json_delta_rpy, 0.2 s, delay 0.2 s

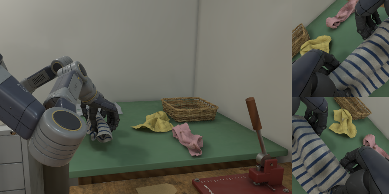R 467 -17 70, 1 9 -100, 94 33 4, 26, tips 15 28 124, 21 72 126, 4 66 124, -12 63 122, -28 65 109. L 471 116 71, 0 -9 -100, -94 35 -4, 35, tips 17 -24 124, 20 -76 125, 4 -71 125, -13 -68 122, -28 -70 109. Base. Camera 232 -912 385, 40 89 -21, 91 -40 2

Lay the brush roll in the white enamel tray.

{"right": {"grip": 0.12}, "left": {"grip": 0.21}, "base": {"forward": 0.0, "left": 0.0, "turn_left": 0.1}}
